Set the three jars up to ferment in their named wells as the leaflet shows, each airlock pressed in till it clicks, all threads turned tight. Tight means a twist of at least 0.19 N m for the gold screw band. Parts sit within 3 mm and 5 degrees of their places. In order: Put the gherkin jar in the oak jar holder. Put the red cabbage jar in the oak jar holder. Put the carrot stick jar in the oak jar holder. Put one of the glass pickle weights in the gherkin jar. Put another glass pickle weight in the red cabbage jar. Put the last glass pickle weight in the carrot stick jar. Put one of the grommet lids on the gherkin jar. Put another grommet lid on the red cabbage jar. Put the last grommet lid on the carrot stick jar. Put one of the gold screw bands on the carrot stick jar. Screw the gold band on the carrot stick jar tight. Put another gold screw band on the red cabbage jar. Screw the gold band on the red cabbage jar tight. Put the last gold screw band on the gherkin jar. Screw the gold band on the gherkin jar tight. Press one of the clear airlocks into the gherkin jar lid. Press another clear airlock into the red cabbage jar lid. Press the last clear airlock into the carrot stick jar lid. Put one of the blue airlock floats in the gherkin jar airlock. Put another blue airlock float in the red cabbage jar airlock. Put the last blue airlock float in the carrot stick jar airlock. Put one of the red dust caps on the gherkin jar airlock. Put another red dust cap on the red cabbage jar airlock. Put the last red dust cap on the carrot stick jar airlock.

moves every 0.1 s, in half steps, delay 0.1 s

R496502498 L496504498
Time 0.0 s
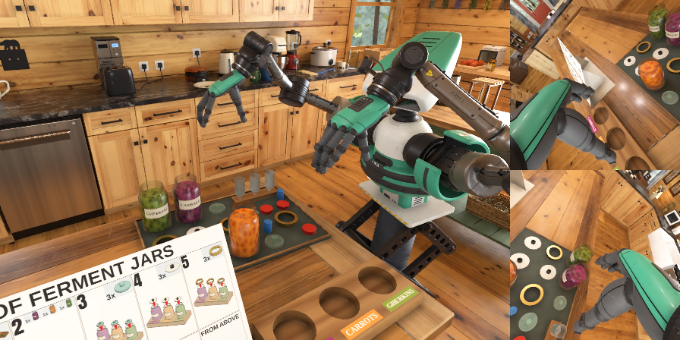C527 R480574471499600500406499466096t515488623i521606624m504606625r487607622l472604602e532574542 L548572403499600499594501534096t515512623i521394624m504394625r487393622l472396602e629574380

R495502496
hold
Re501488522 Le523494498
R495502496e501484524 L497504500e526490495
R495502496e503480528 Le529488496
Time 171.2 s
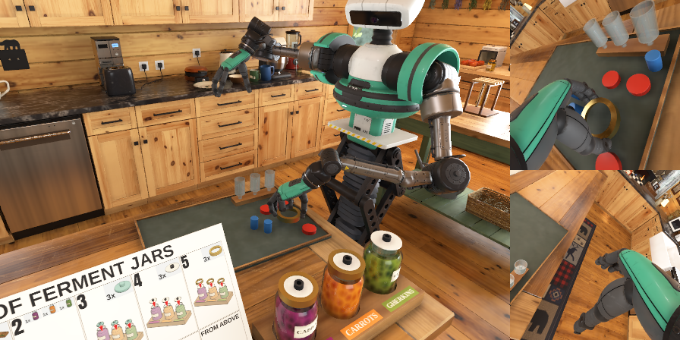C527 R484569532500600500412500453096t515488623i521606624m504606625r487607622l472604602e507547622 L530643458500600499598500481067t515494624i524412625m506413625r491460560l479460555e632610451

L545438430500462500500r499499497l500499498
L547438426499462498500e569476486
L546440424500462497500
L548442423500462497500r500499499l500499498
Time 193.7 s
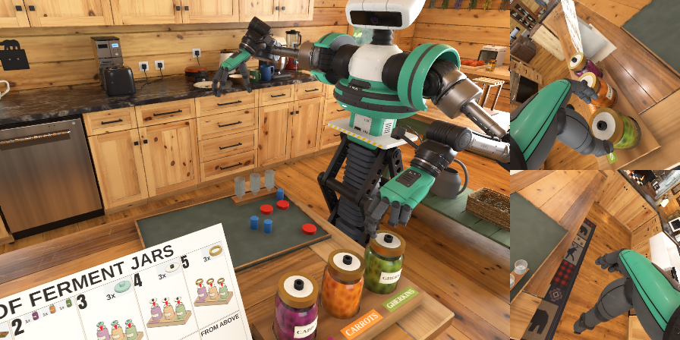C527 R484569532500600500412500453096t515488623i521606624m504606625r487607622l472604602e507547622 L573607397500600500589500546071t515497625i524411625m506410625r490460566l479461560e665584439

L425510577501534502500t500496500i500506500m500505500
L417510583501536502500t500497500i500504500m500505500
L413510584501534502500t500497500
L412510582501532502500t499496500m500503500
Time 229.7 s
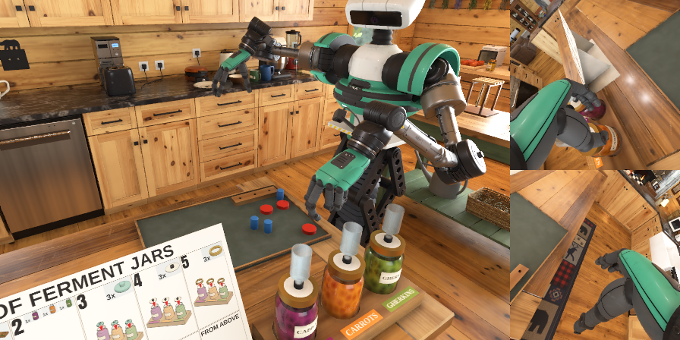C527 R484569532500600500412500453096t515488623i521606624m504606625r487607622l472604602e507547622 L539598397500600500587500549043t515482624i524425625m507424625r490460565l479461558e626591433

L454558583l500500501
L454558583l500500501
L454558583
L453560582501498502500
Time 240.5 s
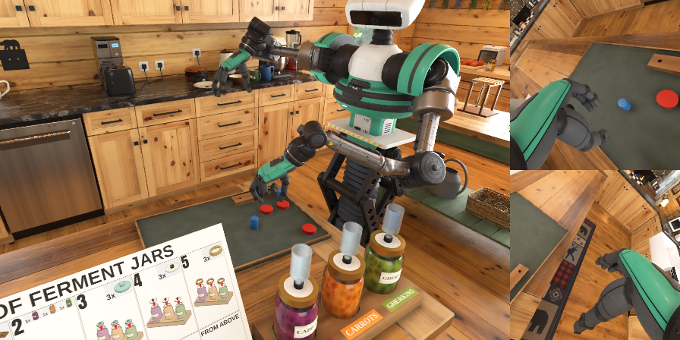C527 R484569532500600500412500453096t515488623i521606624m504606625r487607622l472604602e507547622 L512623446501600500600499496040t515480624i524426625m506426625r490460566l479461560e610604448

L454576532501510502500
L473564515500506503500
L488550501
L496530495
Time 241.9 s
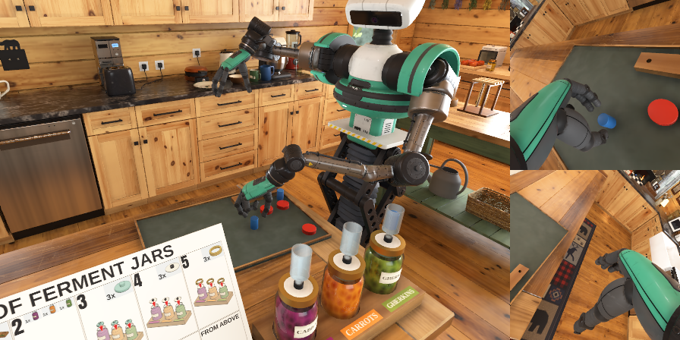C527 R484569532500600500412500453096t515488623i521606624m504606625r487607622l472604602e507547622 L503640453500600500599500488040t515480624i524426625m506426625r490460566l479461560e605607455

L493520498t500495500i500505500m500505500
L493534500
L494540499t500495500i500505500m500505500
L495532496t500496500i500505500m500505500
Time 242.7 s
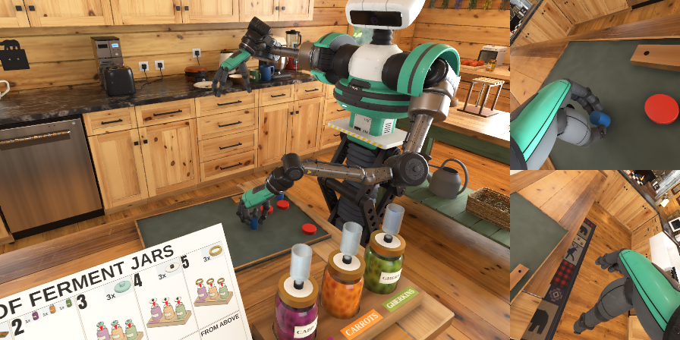C527 R484569532500600500412500453096t515488623i521606624m504606625r487607622l472604602e507547622 L502647454500600500599500488020t515472624i524436625m506436625r490460566l479461560e606608456

Lt500501500i500506500m500505500
Lt500496499i499502499m500501499r500500499l500500499
Lt501490497i499502498m500502498r500499498l500500498
L495502496t502485496i499503498m500503498r500500497l500500497
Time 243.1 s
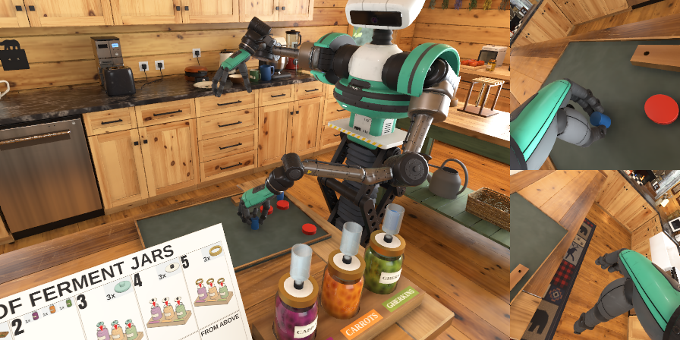C527 R484569532500600500412500453096t515488623i521606624m504606625r487607622l472604602e507547622 L502647454500600500599500488018t515471624i524439625m506439625r490460565l479461559e606608456

L495488494t501488497r500500497l501500497
L496470488500496500500i499506498m500505498r500500497
L501454472500488500500r500500497l501499497
L505444452500480500500r500500497
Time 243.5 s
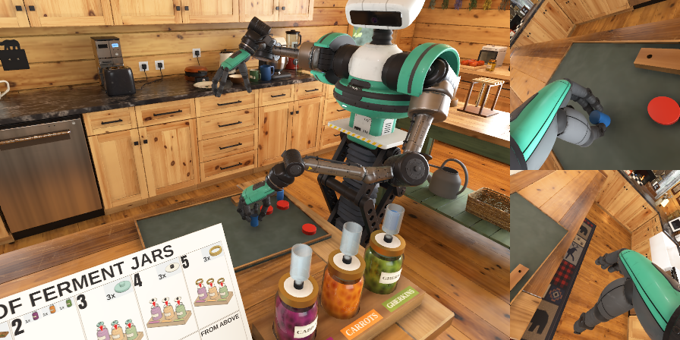C527 R484569532500600500412500453096t515488623i521606624m504606625r487607622l472604602e507547622 L502643453500600500600500490016t515470624i524438625m506438625r490460562l479461556e605608455

L509436434502476499500
L510432423502474499500r500500497l500500498
L513432416500472500500
L512434415499472498500
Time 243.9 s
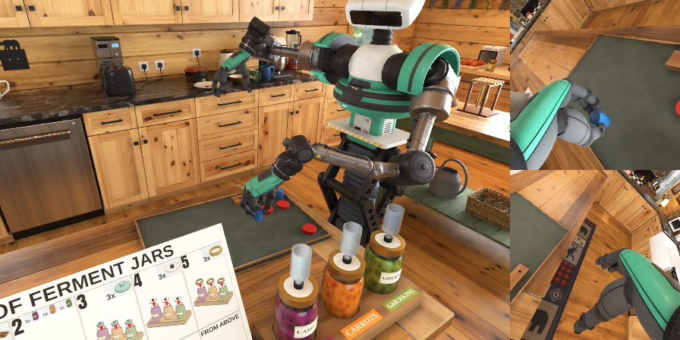C527 R484569532500600500412500453096t515488623i521606624m504606625r487607622l472604602e507547622 L505628439500600500600500508016t515470624i524439625m506438625r491460559l479460553e606604451

L513434413500472497500i499505499r499499499l500499499
L513434413502472499500
L513436413500472500500
L512438412499472498500i499506498r500499499l500499499
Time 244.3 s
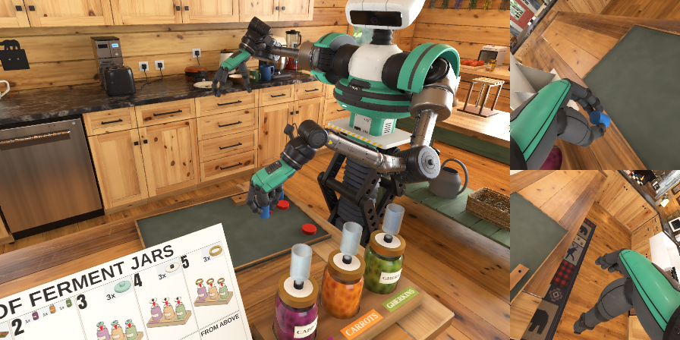C527 R484569532500600500412500453096t515488623i521606624m504606625r487607622l472604602e507547622 L509614422500600501596500528016t515470624i524438625m506438625r490459557l479459552e606599445

L513438409499470498500
L513438409500470500500
L513440409500472500500r500498499
L511442407500472500500
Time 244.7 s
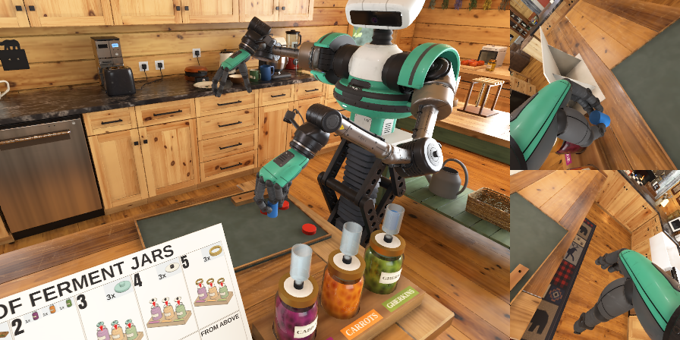C527 R484569532500600500412500453096t515488623i521606624m504606625r487607622l472604602e507547622 L513600404500600500588500547016t515470624i524439625m506438625r490458556l478458551e603591440

L513444406500472500500
L513444406499472498500
L513444403497472500500
L511448400498472501500
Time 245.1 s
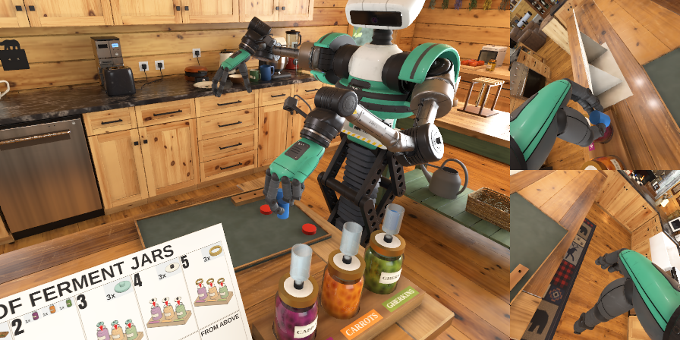C527 R484569532500600500412500453096t515488623i521606624m504606625r487607622l472604602e507547622 L518588386500600501577499564016t515470624i524439625m506438625r490457556l478458551e599581435

L510456396498472501500
L509464397498472501500
L507488408498474501500
L502514424498478501500
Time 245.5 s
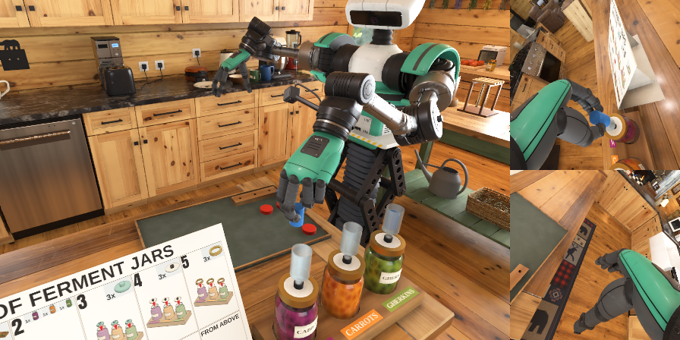C527 R484569532500600500412500453096t515488623i521606624m504606625r487607622l472604602e507547622 L522579367500600500563500578016t515470624i524439625m506438625r490457556l478458551e594566433

L496532451500486500500
L491536474
L491530487
hold
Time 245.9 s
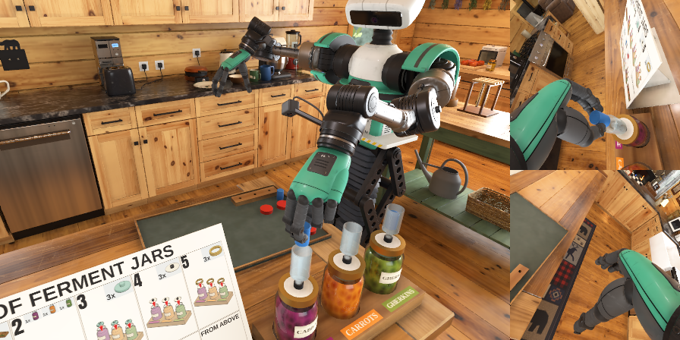C527 R484569532500600500412500453096t515488623i521606624m504606625r487607622l472604602e507547622 L523584360500600501556500583016t515470624i524439625m506438625r490457556l478458551e591560434

L489502488498500501500
hold
hold
L491514492
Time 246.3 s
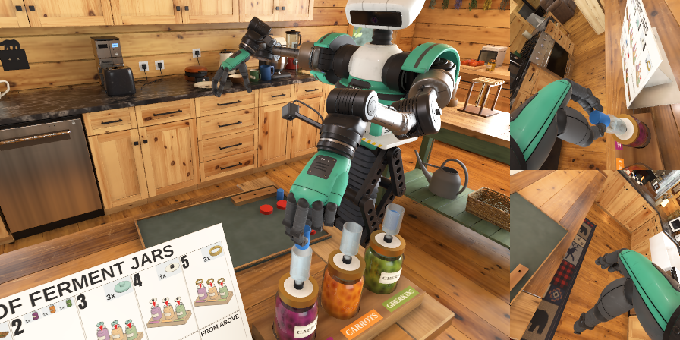C527 R484569532500600500412500453096t515488623i521606624m504606625r487607622l472604602e507547622 L523584360499600499556501583016t515470624i524439625m506438625r490457556l478458551e592562433

L492524493
L494530492
L493528488
L491526487
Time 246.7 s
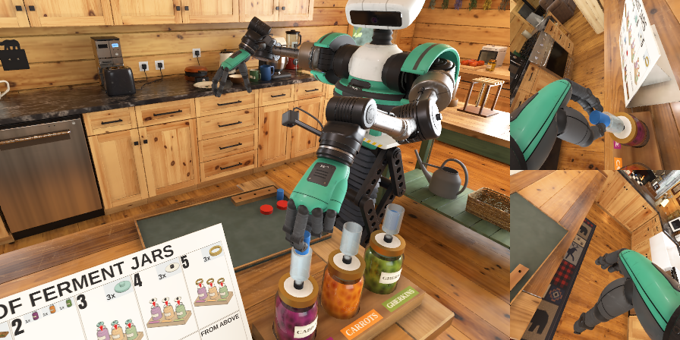C527 R484569532500600500412500453096t515488623i521606624m504606625r487607622l472604602e507547622 L523589360499600499556501583016t515470624i524439625m506438625r490457556l478458551e593565433

L489522488
L490516490
hold
hold
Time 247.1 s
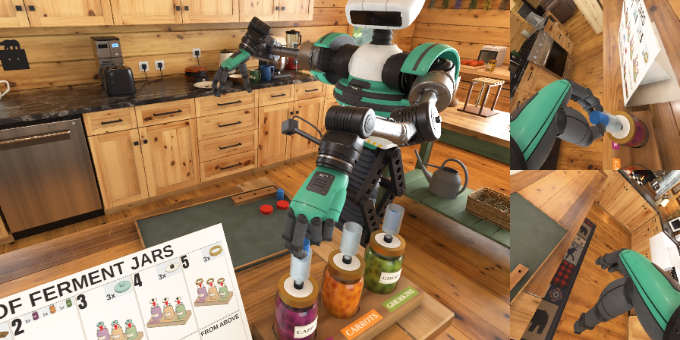C527 R484569532500600500412500453096t515488623i521606624m504606625r487607622l472604602e507547622 L523592360499600499556501583016t515470624i524439625m506438625r490457556l478458551e593567434

hold
hold
L493504490
hold
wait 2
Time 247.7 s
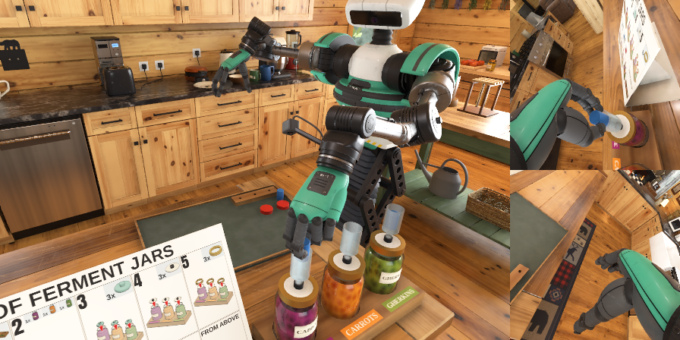C527 R484569532500600500412500453096t515488623i521606624m504606625r487607622l472604602e507547622 L524592360499600499556501583016t515470624i524439625m506438625r490457556l478458551e593567433

L492506489t500495499i499503499m500503499
Lt500501500i500501500m500501500
L492508489i500499500m500499500
Lt500501500i500498500m500498500
Lt500501500i500497500m500497500
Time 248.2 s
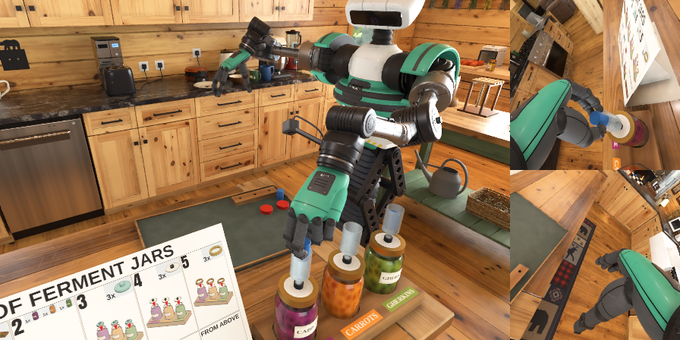C527 R484569532500600500412500453096t515488623i521606624m504606625r487607622l472604602e507547622 L524592360499600499556501583019t515472624i524438625m506438625r490457556l478458551e594567433

L491502487t500502500i500496500m500496500
L491482487t500504500i500493501m500493501r500502504l500501503
L489464488t500503500i500493501
L490470490i500497500m500497500r500502507l500502506
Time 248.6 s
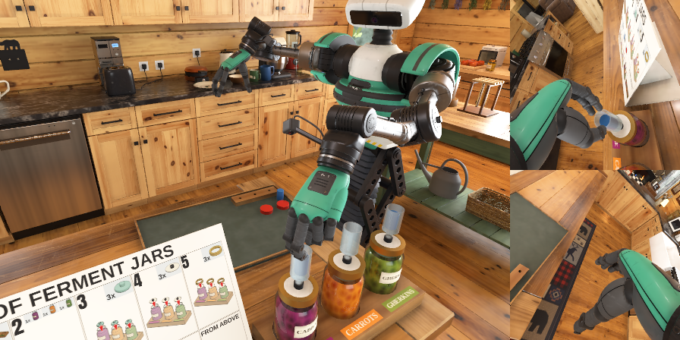C527 R484569532500600500412500453096t515488623i521606624m504606625r487607622l472604602e507547622 L524590360499600500556501583026t515474624i524434625m506433625r490458557l478459552e593566433

L490488490
Lr500500504l500500503
L490502490r500500502l501500502
Lr500500502
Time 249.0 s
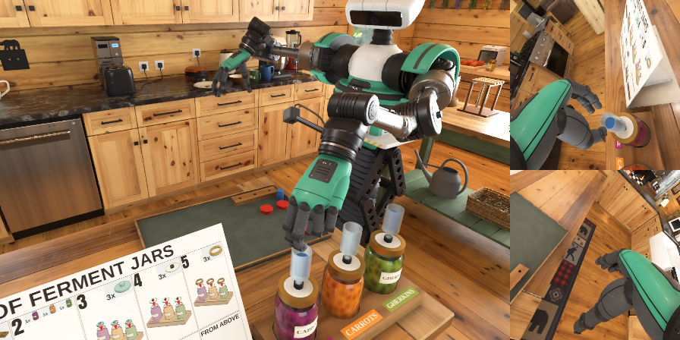C527 R484569532500600500412500453096t515488623i521606624m504606625r487607622l472604602e507547622 L524586360499600499556501583030t514476624i524431625m506430625r490459564l478460558e592564433

hold
L491502492t501503500i500497500m500497500l500500501
L491494504502504499500t501505500i500495500m500495500
L491490522502508499500t500504500
L494496546500512500500
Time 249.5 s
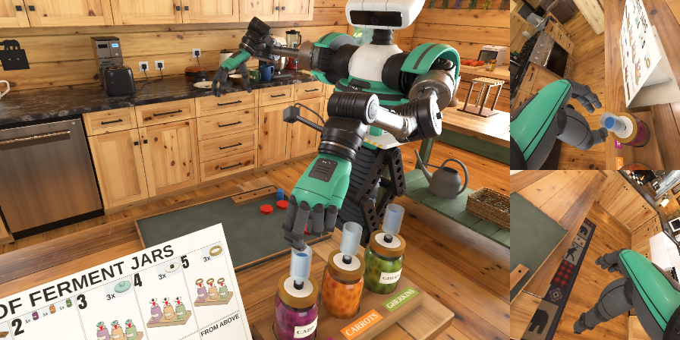C527 R484569532500600500412500453096t515488623i521606624m504606625r487607622l472604602e507547622 L524585361500600500557500582036t515479624i524428625m506428625r490460566l479461559e593564433

L496508570500516500500
L498520588502520499500
L499528600503522500500
L497534604504524499500
